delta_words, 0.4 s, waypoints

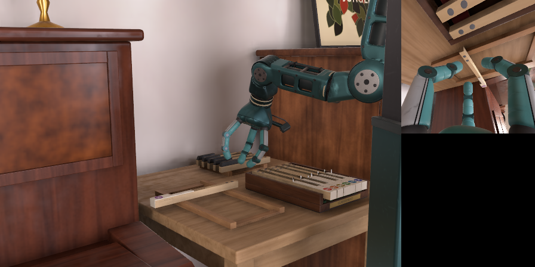R 101 277 1178, -36 91 -18, -24 -28 -93, 43, tips 0 -20 152, 30 17 152, -30 17 153. Base. Camera 371, 0 17 98, 100 2 0

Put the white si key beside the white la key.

R left 33 down 16 near 13 tipaway 16 ccw 42 tipright 12t500500500i500501500m500501500 B500500500
